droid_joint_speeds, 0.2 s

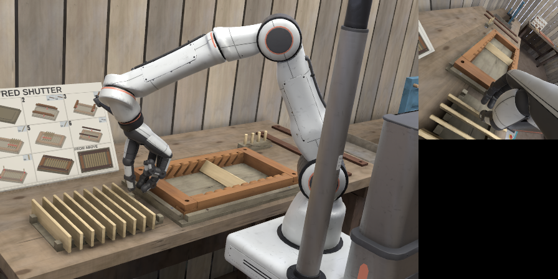R joints -43 20 102 -48 94 114, 462 273 91, 1 16 -99, -2 -99 -16, 13, tips 22 49 177, 34 83 178, 9 84 178, -14 57 94, -31 55 84. Torso joints 465. Base. Camera -679 1062 725, 70 -63 -33, -64 -76 11

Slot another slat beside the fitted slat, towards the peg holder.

[-0.06, 0.07, -0.08, -0.01, 0.05, 0.02, 0.90, 0.000, 0.000, 0.000, 0.000, 0.000, 0.000, 0.000, 0.000, 0.000, 0.000, 0.000, 0.000, 0.000, 0.000, 0.000, 0.000, 0.000, 0.000, 0.00]
